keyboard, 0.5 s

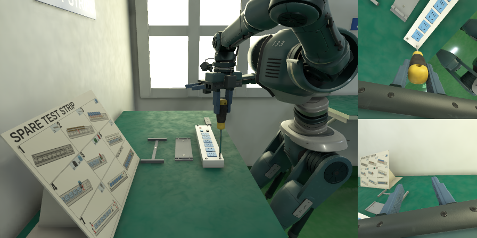R 60 198 1182, -90 6 -44, -44 2 90, 58. L 140 196 735, 1 100 0, 90 -1 43, 32. Base. Camera 402, 0 30 96, 100 0 0

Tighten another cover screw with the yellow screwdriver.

L> d1 f6 q19 x32
